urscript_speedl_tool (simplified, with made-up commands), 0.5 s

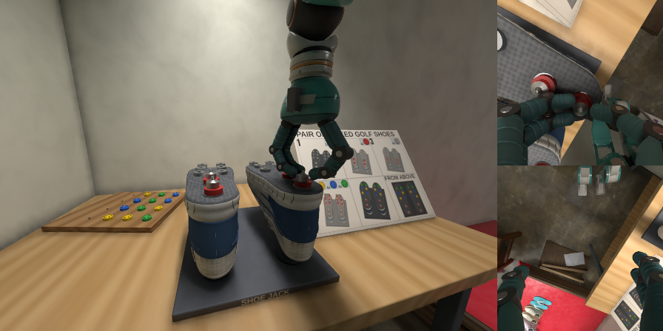R 325 -92 12, 0 100 0, -69 0 72, 126, tips 0 -75 146, 12 74 147, -12 74 147. L 90 72 265, 0 100 0, 61 0 -79, 16, tips 0 20 130, 12 -13 131, -12 -13 131. Base. Head 46 11. Camera 255, 0 19 98, 100 0 0

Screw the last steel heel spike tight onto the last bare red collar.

right: speedl(in_tool([0.000, 0.000, 0.000, 0.00, 0.00, 0.00]), a=5)
right: rq_move(0)
right: set_thumb([0.000, 0.000, 0.000])
right: set_index([0.000, 0.000, 0.000])
right: set_middle([0.000, 0.000, 0.000])
left: speedl(in_tool([0.000, 0.000, -0.003, 0.00, 0.00, -2.22]), a=5)
left: rq_move(215)
left: set_thumb([0.000, -0.004, 0.000])
left: set_index([0.000, -0.005, 0.000])
left: set_middle([0.000, -0.006, 0.000])
set_base([0.000, 0.000, 0.000])
set_head([0.00, 0.00])
